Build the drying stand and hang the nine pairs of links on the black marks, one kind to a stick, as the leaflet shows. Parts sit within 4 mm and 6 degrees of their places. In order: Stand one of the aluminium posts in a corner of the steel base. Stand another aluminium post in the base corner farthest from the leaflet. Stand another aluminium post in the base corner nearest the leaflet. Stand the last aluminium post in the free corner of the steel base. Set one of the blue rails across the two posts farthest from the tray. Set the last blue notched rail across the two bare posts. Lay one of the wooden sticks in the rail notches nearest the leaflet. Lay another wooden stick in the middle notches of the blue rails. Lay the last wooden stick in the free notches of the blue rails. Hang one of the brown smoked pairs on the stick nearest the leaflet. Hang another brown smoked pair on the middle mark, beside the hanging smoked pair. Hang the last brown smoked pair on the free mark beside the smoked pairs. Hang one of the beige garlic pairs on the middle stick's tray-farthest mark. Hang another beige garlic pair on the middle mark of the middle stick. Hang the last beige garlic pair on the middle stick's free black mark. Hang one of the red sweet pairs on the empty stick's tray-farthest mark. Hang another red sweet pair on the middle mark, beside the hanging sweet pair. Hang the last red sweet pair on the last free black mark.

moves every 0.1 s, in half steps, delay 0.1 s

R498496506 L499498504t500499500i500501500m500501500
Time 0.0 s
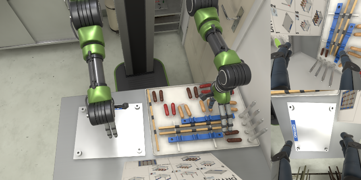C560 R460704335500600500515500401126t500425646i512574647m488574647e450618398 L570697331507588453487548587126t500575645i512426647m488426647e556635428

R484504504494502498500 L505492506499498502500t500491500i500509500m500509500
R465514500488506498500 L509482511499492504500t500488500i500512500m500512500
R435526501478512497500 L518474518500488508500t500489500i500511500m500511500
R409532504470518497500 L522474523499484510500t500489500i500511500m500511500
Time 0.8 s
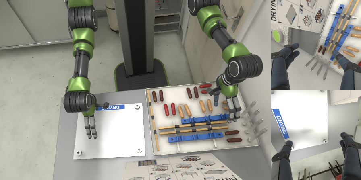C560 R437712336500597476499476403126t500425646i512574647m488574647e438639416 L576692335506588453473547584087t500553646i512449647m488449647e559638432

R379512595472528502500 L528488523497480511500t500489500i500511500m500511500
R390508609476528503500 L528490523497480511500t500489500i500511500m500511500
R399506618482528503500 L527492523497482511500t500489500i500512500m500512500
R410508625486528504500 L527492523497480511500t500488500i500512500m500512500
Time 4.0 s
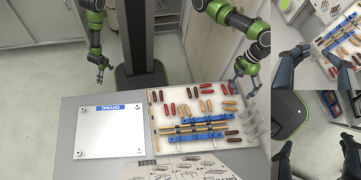C560 R427800457492599485456483412126t500425646i512574647m488574647e436659473 L596688352506584446428541556030t500524645i512477646m488477646e568647449

hold
L499498502
hold
L499496504
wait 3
B500499498
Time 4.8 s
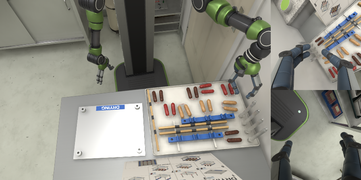C560 R427800457492599485456483412126t500425646i512574647m488574647e436659473 L596687352506584446428541556030t500524645i512477646m488477646e567647449

B501494489
B502486473
B503478455
B504472442
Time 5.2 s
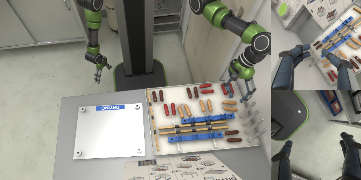C560 R422799459491598485451483414126t500425646i512574647m488574647e432659474 L586688346503584446431541559030t500524645i512477646m488477646e563647445

B505468436
B505467436
B504471442
B503478455
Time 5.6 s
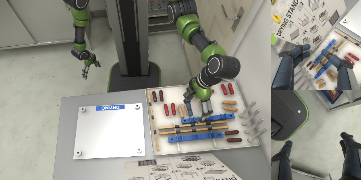C560 R400800468489599487436483425126t500425646i512574647m488574647e415659481 L540687326494584446443541571030t500524645i512477646m488477646e539647429

B501486471
hold
hold
hold
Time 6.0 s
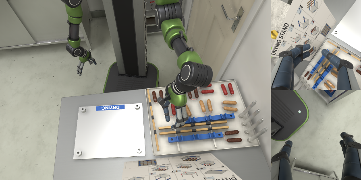C560 R394800474489599488431483430126t500425646i512574647m488574647e408659487 L522687323490584447448541575030t500524645i512477646m488477646e525647424

hold
hold
hold
hold
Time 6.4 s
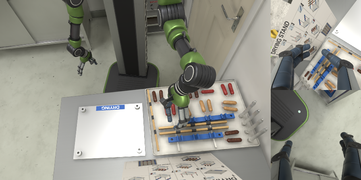C560 R394799474488599488431483430126t500425646i512574647m488574647e408659487 L524688322489584447448541575030t500524645i512477646m488477646e526647423

hold
hold
hold
hold
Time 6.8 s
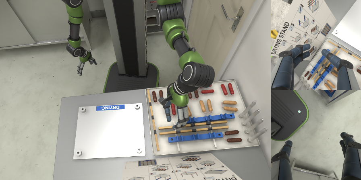C560 R394800474488599488431483430126t500425646i512574647m488574647e408659487 L523687323490584447448541575030t500524645i512477646m488477646e525647424

hold
hold
R500504502e500504500 L498502502
R500512502e500512500 L500510504e500512498
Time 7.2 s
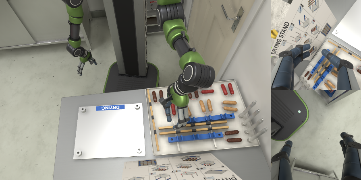C560 R394800474488599488431483430126t500425646i512574647m488574647e408659486 L523687322490584447448541575030t500524645i512477646m488477646e525647424

R500524502e500524500 L500522502e500524498
R500536502e500536500 L500534502e500536498
R500548502e492546492 L500546502e500546498
R500560500e470548472 L500558502e500550500
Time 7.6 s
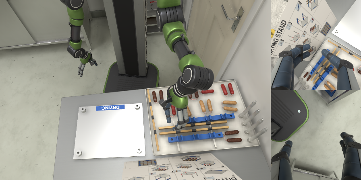C560 R394804474488599488431483430126t500425646i512574647m488574647e407663486 L523692322490584447448541575030t500524645i512477646m488477646e525650424

R498564500e455548459 L500562502e500554500
R498562500e451548455 L500562502e500554500
R500556502e474550474 L500556502e500554500
R500554502e482550484 L500552504e500552500
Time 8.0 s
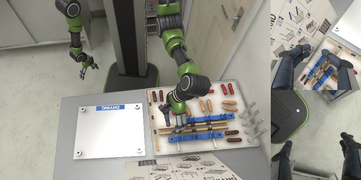C560 R394814474488599488431483430126t500425646i512574647m488574647e401671481 L523701322490584447448541575030t500524645i512477646m488477646e525659424

R502552502e494552494 L500552504e500552500
R500550502e510554510 L500550504e500552498
R500550502e500552498 L500550502e500550498
R500550502e510554510 L500548502e500550498
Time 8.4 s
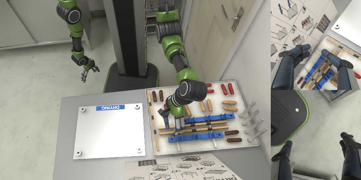C560 R394824474488599488431483430126t500425646i512574647m488574647e400680479 L523712323490584447448541575030t500524645i512477646m488477646e525669424

R500552500e502552500 L500550502e500550498
R500552500e504554502 L498550502e500552498
R500552500e498552498 L500550502e500552498
R500550502e506554506 L500550502e500552498
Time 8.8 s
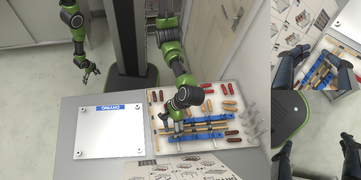C560 R394833474488599488431483430126t500425646i512574647m488574647e401689480 L523721323490584447448541575030t500524645i512477646m488477646e525678424

R500552502e490550492 L500550502e500550498
R500552502e494550494 L500550502e500552498
R498550500e510554510 L500548502e500552498
R500550502e516556516 L500548502e500552498
